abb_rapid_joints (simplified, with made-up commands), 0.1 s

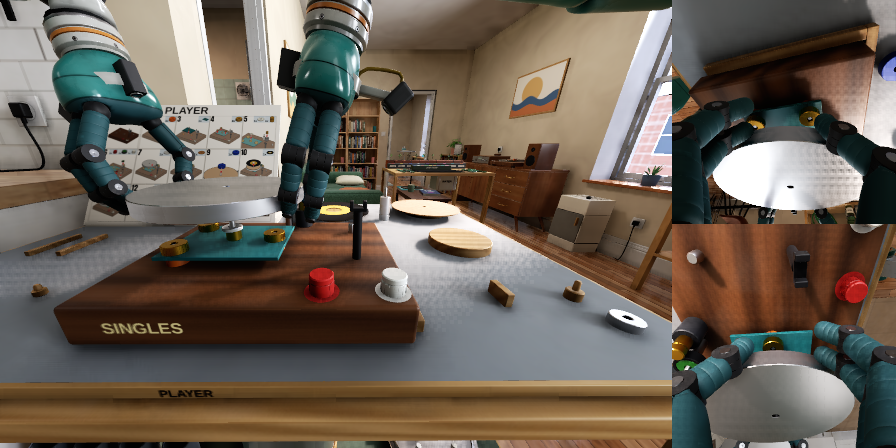R joints 108 42 -66 104 -85 84 85, 439 34 125, -4 22 -97, -100 -2 4, 50, tips 0 -34 146, 12 33 147, -12 33 147. L joints 94 80 -61 107 -70 84 33, 467 219 125, -10 -27 -96, 96 -29 -2, 50, tips 0 34 145, 12 -33 147, -12 -34 147. Torso joints 407. Base. Head 0 19. Camera 193 0 178, 95 0 -32, 0 -100 0
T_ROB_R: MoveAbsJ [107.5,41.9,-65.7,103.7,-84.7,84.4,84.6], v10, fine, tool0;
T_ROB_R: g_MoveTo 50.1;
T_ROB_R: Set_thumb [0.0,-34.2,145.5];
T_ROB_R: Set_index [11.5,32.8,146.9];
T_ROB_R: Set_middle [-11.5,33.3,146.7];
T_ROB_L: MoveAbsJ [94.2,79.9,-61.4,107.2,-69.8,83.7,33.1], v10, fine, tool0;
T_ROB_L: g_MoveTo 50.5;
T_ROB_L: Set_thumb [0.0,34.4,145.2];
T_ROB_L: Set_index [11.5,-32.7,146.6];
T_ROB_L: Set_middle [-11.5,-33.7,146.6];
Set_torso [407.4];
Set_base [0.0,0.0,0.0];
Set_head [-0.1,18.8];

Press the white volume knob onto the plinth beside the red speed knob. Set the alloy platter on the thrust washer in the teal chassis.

T_ROB_R: MoveAbsJ [107.5,41.4,-65.6,103.7,-85.0,83.6,84.2], v50, fine, tool0;
T_ROB_R: g_MoveTo 35.4;
T_ROB_R: Set_thumb [0.0,-30.3,144.6];
T_ROB_R: Set_index [11.5,33.3,147.2];
T_ROB_R: Set_middle [-11.5,28.3,145.5];
T_ROB_L: MoveAbsJ [94.0,79.5,-61.4,107.6,-69.7,82.8,33.6], v50, fine, tool0;
T_ROB_L: g_MoveTo 35.7;
T_ROB_L: Set_thumb [0.0,33.4,146.2];
T_ROB_L: Set_index [11.5,-33.2,146.3];
T_ROB_L: Set_middle [-11.5,-24.6,145.4];
Set_base [0.0,-0.1,0.0];
